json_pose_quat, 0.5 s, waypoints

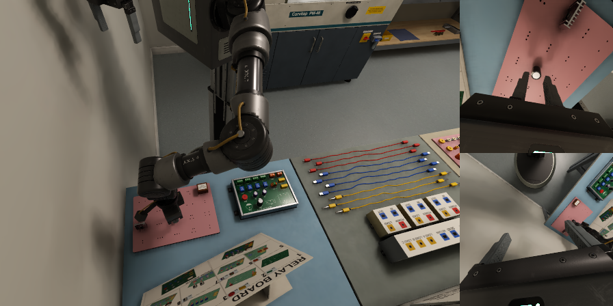R 355 61 513, 0 0 -100, -34 94 0, 110. L 487 397 64, 0 0 -100, -22 -97 0, 30. Camera 560 717 813, -43 -42 -80, -74 67 5
{"right": {"position": [0.355, 0.061, 0.513], "rotation": [0.000, -0.173, 0.985, 0.000], "gripper": 0.110}, "left": {"position": [0.487, 0.397, 0.064], "rotation": [0.001, 0.994, -0.113, 0.001], "gripper": 0.030}}

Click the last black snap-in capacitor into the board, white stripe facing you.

{"right": {"rotation": [0.000, -0.172, 0.985, -0.001]}, "left": {"position": [0.487, 0.398, 0.037]}}
